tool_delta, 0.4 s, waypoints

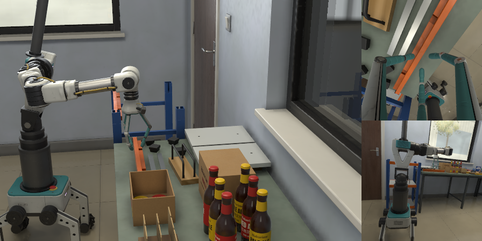R -196 777 1858, 3 100 -2, -99 3 -15, 44, tips 0 -29 199, 24 14 200, -24 14 199. Base. Camera 1620, 0 34 94, 100 1 0

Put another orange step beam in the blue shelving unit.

R510500504498499500501t500500500i500500500m500500500 B500500500
